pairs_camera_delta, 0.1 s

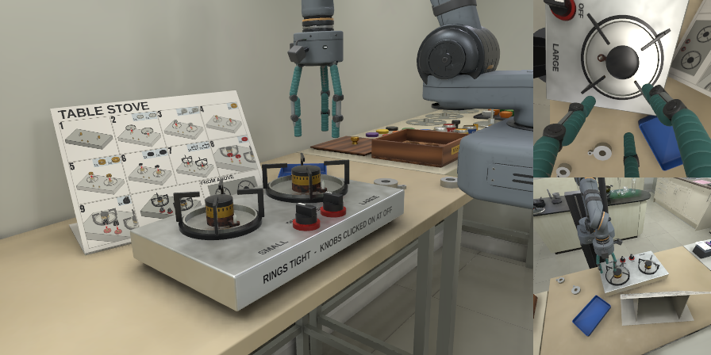R 112 -103 965, 4 96 27, -99 8 -13, 77. Camera 356, -5 -96 -27

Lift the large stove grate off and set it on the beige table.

position x=+15 y=+22 z=-23 rotation rx=+0.8 ry=+21.3 rz=+5.6 grip=-40
